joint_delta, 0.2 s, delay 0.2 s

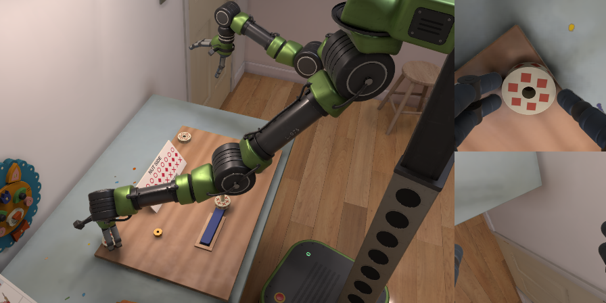R joints -5 38 72 0 -108 0, 768 -154 245, 65 6 -76, 75 8 65, 126, tips 0 -75 146, 12 74 147, -12 74 147. L joints 42 35 44 40 -66 101, 573 576 42, 0 0 -100, 91 -41 0, 52, tips 0 34 145, 12 -35 147, -12 -35 147. Torso joints 715. Base. Camera -113 984 1083, 41 -61 -68, -81 -58 3

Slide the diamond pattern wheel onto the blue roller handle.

L500507476505514487478t500488498i500511499m500511499
